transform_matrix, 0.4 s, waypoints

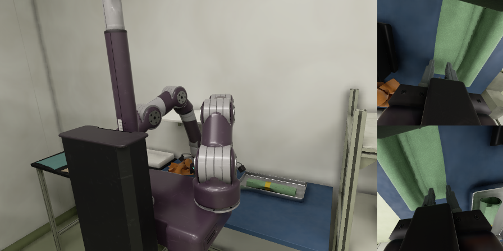R 476 -39 855, 0 0 -100, 100 -1 0, 29. L 476 103 853, 1 0 -100, -100 -1 -1, 29. Base. Camera -503 -461 1480, 82 51 -27, 51 -86 -6
right matrix: 0.008 1.000 -0.001 0.476 1.000 -0.008 -0.001 -0.039 -0.001 -0.001 -1.000 0.855; gripper: 0.029
left matrix: 0.007 -1.000 0.006 0.476 -1.000 -0.007 -0.005 0.103 0.005 -0.006 -1.000 0.853; gripper: 0.029
base: 0.000 0.000 0.000

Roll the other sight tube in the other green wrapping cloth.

right matrix: 0.008 1.000 -0.001 0.477 1.000 -0.008 -0.001 -0.038 -0.001 -0.001 -1.000 0.834
left matrix: 0.007 -1.000 0.006 0.476 -1.000 -0.007 -0.005 0.104 0.005 -0.006 -1.000 0.833
